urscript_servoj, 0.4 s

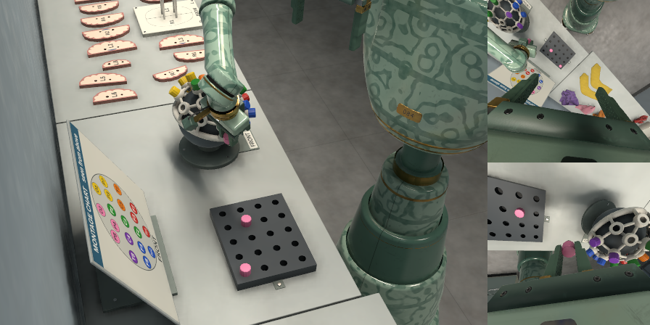R joints 70 49 -91 93 117 -113 -92, 390 -312 1020, -29 -17 -94, -5 -98 19, 23. L joints 130 -6 -102 63 -88 116 -152, 405 -74 1413, 0 0 -100, 0 100 0, 110. Torso joints 509. Base. Camera 1180 427 1959, -55 -48 -69, -67 74 2
servoj([1.2146, 0.8477, -1.5864, 1.6196, 2.0394, -1.9745, -1.6130]) # right
rq_move(201) # right
servoj([2.2739, -0.1053, -1.7738, 1.1042, -1.5297, 2.0299, -2.6502]) # left
rq_move(0) # left
set_torso([0.509])
set_base([0.000, 0.000, 0.0000])

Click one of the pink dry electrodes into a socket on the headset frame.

servoj([1.3509, 0.9683, -1.6872, 1.5490, 2.2495, -2.2050, -1.4608]) # right
rq_move(227) # right
set_base([0.000, 0.000, -0.0004])
